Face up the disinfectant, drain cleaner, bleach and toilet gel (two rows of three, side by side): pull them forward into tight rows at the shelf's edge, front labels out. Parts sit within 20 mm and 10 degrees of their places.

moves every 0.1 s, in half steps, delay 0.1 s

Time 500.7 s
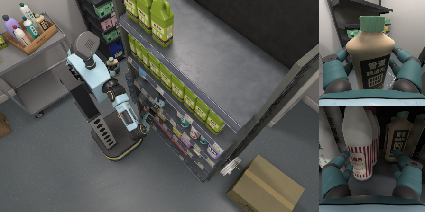C562 R505888483561501579579500439096t519444631i519556631m481556631r481444631e456838385 L394878553512500599599500488079t519548631i519453631m481453631r481547631e314862509

R612498477502532498500m500501500e499530516 Li498539494m498539494r498463494
R604498511502530500500i500501500 Li498539494m498539494r498463494
R584498530500526500500 Li498539494m498539494r498463494
R562498534500520500500 Li498539494m498539494r498463494
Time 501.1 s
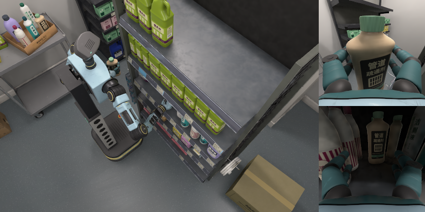C562 R523888479573500569569500427099t519442631i519558631m481558631r481442631e457839386 L394878553512500599599500488079t519548631i519453631m481453631r481547631e314862509

R536498525 Li498539494m498539494r498463494
Li498539494m498539494r498463494
Li498539494m498539494r498463494
R500500502 Li498539494m498539494r498463494
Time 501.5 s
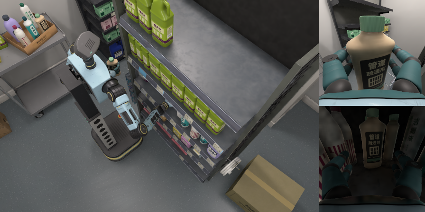C562 R529887483577500564564500423100t519442631i519558631m481558631r481442631e456846391 L394878553512500599599500488079t519548631i519453631m481453631r481547631e314862509

Li498539494m498539494r498463494
Li498539494m498539494r498463494
R505498505 Li498539494m498539494r498463494
R515498513500502500500 Li498539494m498539494r498463494
R530498525 Li498539494m498539494r498463494
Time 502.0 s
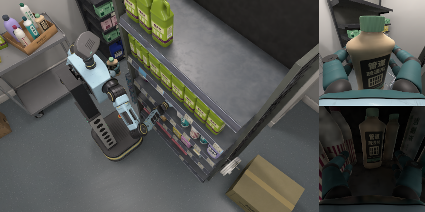C562 R529888483577500564564500423100t519442631i519558631m481558631r481442631e456847391 L394878553512500599599500488079t519548631i519453631m481453631r481547631e314862509

R545498538 Li498539494m498539494r498463494
R557498549 Li498539494m498539494r498463494
R567498556 Li498539494m498539494r498463494
R567498556 Li498539494m498539494r498463494
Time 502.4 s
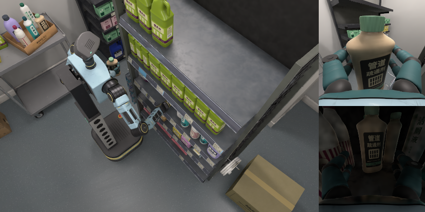C562 R536888488578500563563500422100t519442631i519558631m481558631r481442631e457851396 L394878553512500599599500488079t519548631i519453631m481453631r481547631e314862509

R562498551 Li498539494m498539494r498463494
R551498540 Li498539494m498539494r498463494
R539498533 Li498539494m498539494r498463494
R527498523 Li498539494m498539494r498463494
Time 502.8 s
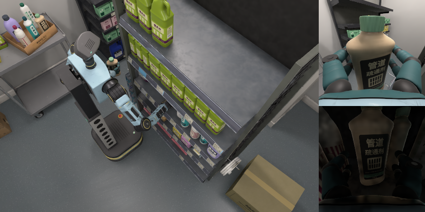C562 R546888496578499563563500422100t519442631i519558631m481558631r481442631e461856406 L394878553512500599599500488079t519548631i519453631m481453631r481547631e314862509

Li498539494m498539494r498463494
Li498539494m498539494r498463494
Li498539494m498539494r498463494
Rt500513500i500489500m500489500r500511500 Li498539494m498539494r498463494
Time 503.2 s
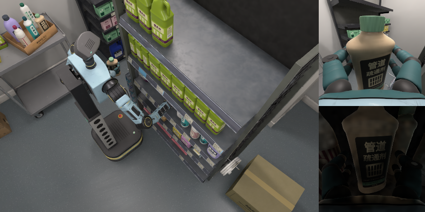C562 R550888499578500563563500422100t519442631i519558631m481558631r481442631e463857410 L394878553512500599599500488079t519548631i519453631m481453631r481547631e314862509

Rr500512500 Li498539494m498539494r498463494
Rt500512500i500489500m500489500r500511500 Li498539494m498539494r498463494
Rt500499500i500495500m500489500r500511500 Li498539494m498539494r498463494
Rt500506501i500493501m500493501r500506501 Li498539494m498539494r498463494
